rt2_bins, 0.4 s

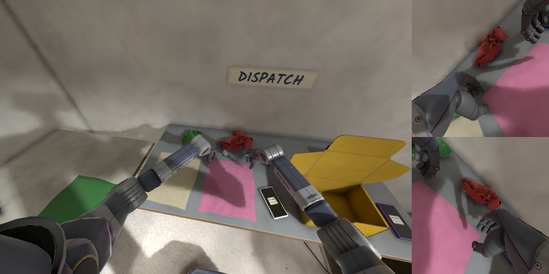R 642 -131 44, 0 0 -100, 98 18 0, 30, tips 15 24 124, 21 69 125, 4 70 126, -12 70 122, -28 72 109. L 641 80 46, 0 1 -100, -99 17 0, 30, tips 15 -24 124, 21 -69 125, 4 -69 125, -12 -70 122, -27 -72 109. Base. Head 10 42. Camera 117 14 684, 73 13 -67, 17 -98 0

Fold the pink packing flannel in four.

0 128 128 115 128 128 128 175 128 128 128 128 128 128 128 128 128 128 128 128 128 128 128 128 128 115 128 128 128 176 128 128 128 128 128 128 128 128 128 128 128 128 128 128 128 128 128 128 128 128
